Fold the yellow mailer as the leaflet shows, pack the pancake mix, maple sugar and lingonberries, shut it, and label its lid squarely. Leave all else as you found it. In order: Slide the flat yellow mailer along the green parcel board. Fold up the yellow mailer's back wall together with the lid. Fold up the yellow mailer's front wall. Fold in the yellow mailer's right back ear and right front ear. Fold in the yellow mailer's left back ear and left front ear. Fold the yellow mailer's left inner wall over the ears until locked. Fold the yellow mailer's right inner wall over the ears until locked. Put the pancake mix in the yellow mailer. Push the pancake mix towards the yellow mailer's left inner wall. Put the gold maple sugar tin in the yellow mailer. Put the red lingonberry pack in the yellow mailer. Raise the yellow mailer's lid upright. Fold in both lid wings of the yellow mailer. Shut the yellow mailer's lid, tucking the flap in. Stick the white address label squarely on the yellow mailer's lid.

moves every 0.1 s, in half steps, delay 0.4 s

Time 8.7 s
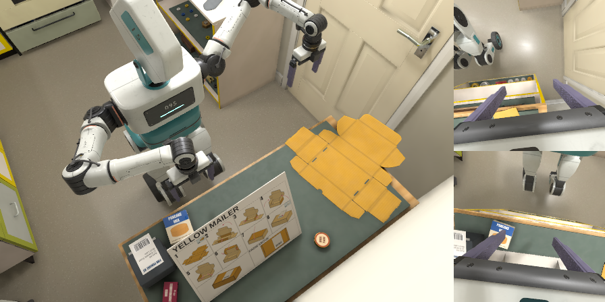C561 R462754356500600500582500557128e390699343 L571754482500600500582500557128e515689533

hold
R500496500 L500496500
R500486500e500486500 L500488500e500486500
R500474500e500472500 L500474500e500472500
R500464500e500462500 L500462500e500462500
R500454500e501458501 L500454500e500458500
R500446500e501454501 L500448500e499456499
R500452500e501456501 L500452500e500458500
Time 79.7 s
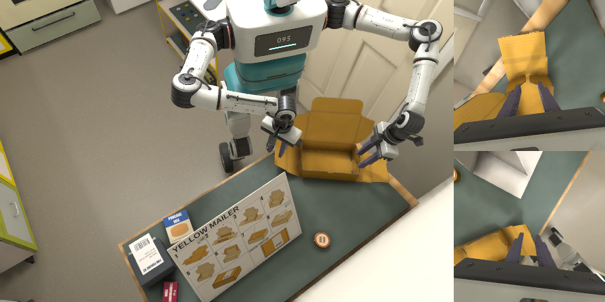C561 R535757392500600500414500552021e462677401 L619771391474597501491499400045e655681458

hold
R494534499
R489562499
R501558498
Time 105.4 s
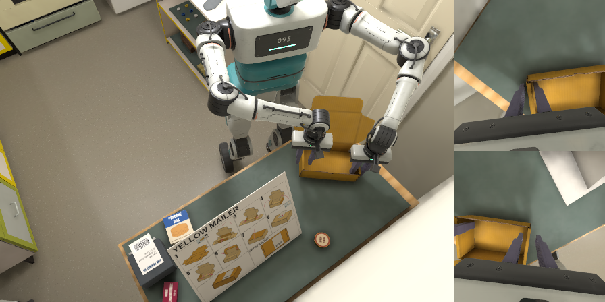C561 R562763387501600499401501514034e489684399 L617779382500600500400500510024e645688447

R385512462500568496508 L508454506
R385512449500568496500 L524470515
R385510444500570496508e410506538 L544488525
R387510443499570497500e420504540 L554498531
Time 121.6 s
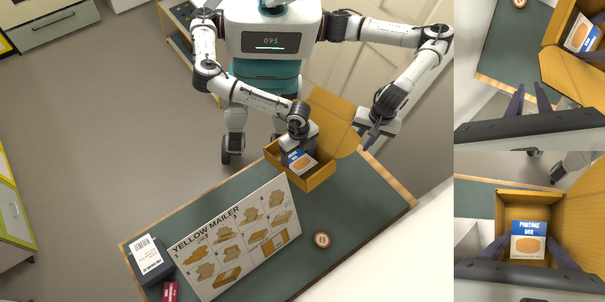C561 R556753381516598493584490553098e477679417 L607738387500600500408500539027e655673445

B500500488
B500500486
B500500484
B500500484
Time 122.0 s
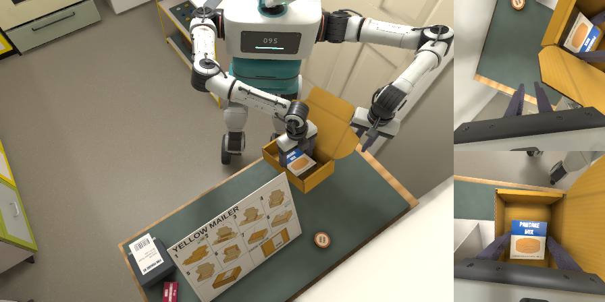C561 R554753381516598492585490551098e476679418 L605738386500600500409500541027e654673443

B500500484
B500500484
B500500484
B500500485
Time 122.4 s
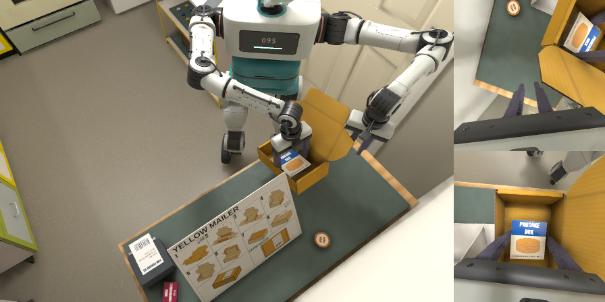C561 R549753380515598492587490548098e473679421 L600738383500600500411500545027e652673438

B500500486
B500500488
B500500490
B500500493
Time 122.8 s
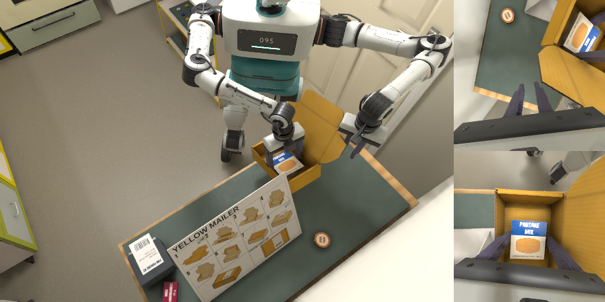C561 R543753379515598491590490543098e469679424 L594738380500600500413500549027e648673432

B500500496
B500500498
B500500498
B500500497
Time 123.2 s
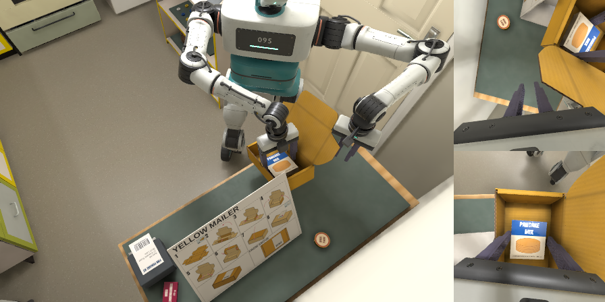C561 R538753379515598491591490540098e466679426 L589738378500600500415500552027e645673428

B500500494
B500500492
B500500490
B500500488
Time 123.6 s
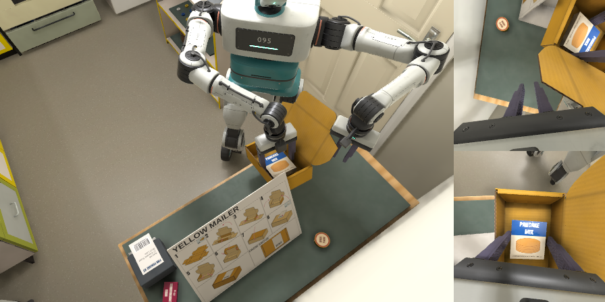C561 R537753379514598490592490539098e465679427 L588738377500600500415500553027e645673427

B500500486
B500500484
B500500483
B500500483
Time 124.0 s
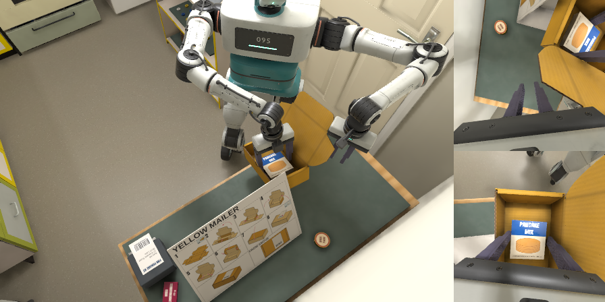C561 R534753379514598490592490537098e463679428 L585738376500600500416500555027e643673424

B500500484
B500500484
B500500485
B500500486
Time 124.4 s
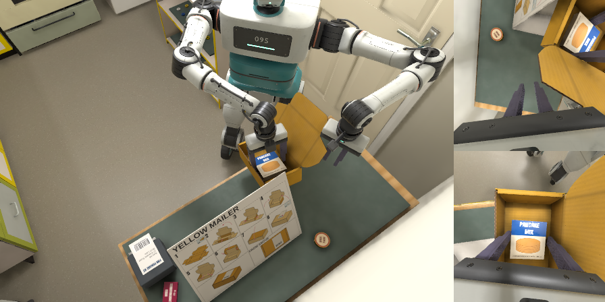C561 R528753379514598489594490533098e460679432 L579738374500600500419500559027e639673419

B500500488
B500500490
B500500492
B500500494
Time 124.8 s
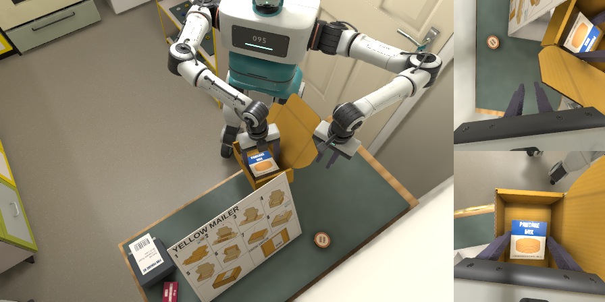C561 R522753379513598489596490528098e456679436 L573738372500600500422500563027e635673414

hold
B500500499
B500500498
B500500495
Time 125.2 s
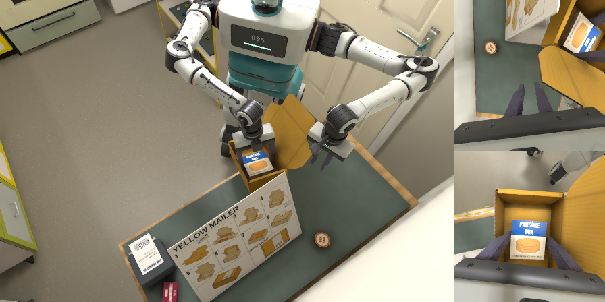C561 R518753380513598488596490525098e454679438 L569738370500600500424500565027e632673411

B500500492
B500500490
B500500488
B500500487
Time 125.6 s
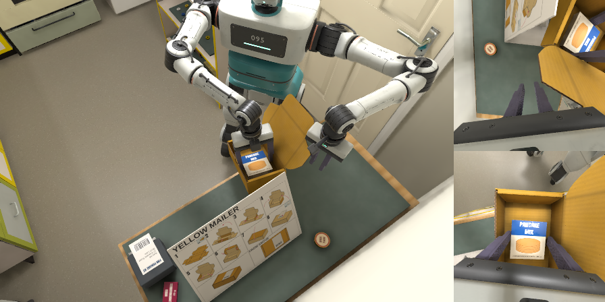C561 R517753380513598488597490524098e454679439 L568738370500600500425500566027e631673410

B500500485
B500500484
B500500484
B500500484
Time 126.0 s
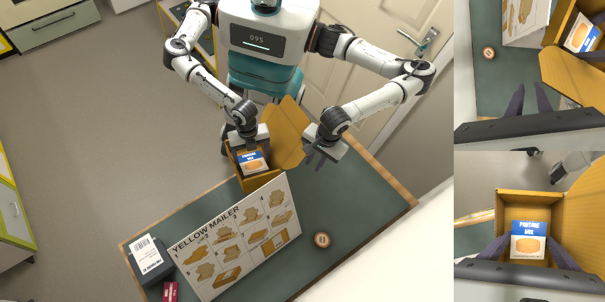C561 R514753380512598488597490521098e452679441 L564738369500600500427500568027e629673407

B500500484
B500500484
B500500485
B500500487
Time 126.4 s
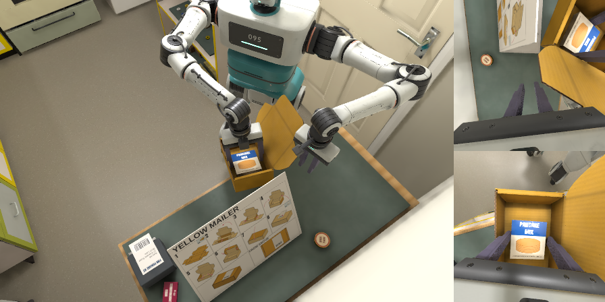C561 R508753381512598487598490517098e449679445 L557738368500600500430500571027e624673403

B500500489
B500500491
B500500494
B500500496
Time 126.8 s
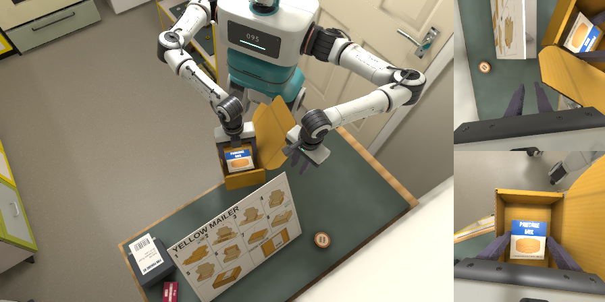C561 R502753382511598487599490512098e446679449 L551738367500600500434500575027e619673398

hold
B500500498
B500500496
B500500494
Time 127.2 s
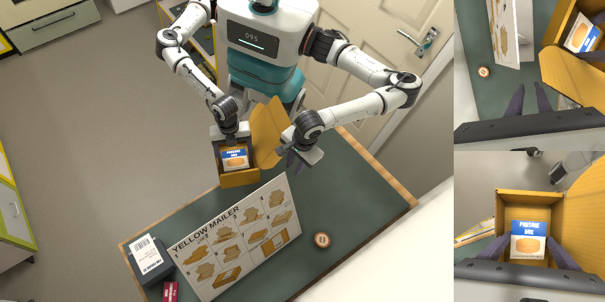C561 R499753383511598486599490509098e445679451 L547738366500600500436500577027e616673396

R500500500 B500500491
B500500489
B500500487
B500500485
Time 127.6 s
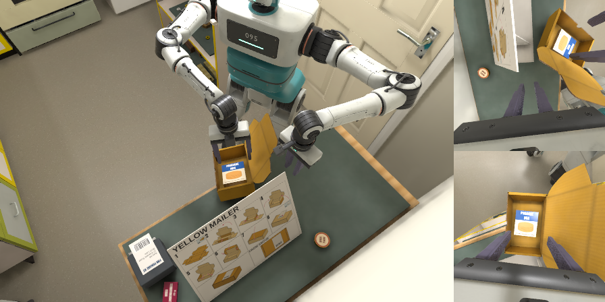C561 R498753384511598486599490508099e445679452 L546738366500600500436500577027e615673395

B500500484
B500500484
B500500484
B500500484
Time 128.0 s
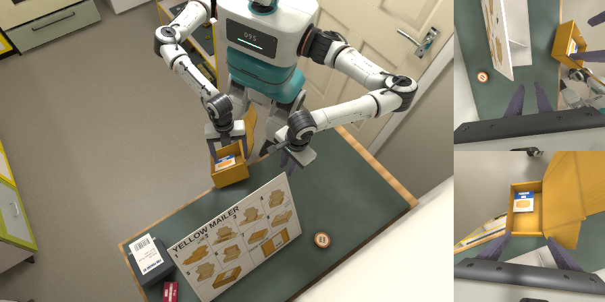C561 R494753385510598486599490505099e443679455 L541738366500600500439500579027e612673393

B500500484
B500500485
B500500487
B500500489
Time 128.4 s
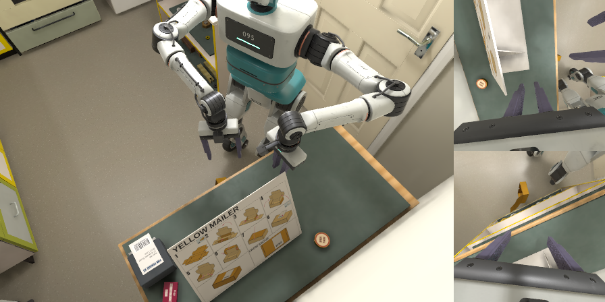C561 R488753387510598485600490500099e441679459 L535738365500600500443500582027e606673389

B500500490
B500500493
B500500496
B500500497
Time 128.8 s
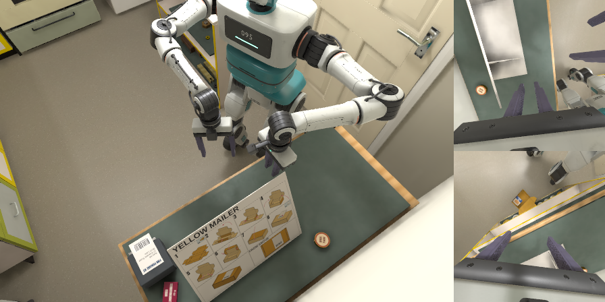C561 R483753389509598485599490496099e439679464 L528738366500600500447500585027e601673386

B500500490
B500500474
B500500457
R496500500 L496500500499502498500 B500500447
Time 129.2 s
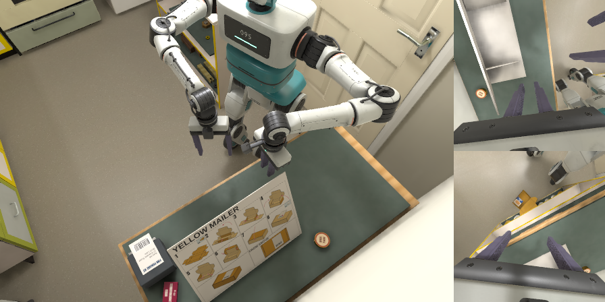C561 R480753390509598485599490493099e438679466 L525738366500600500449500586027e598673384

B500500447
L500500500500500500500 B500500455
B500500472
L503500500
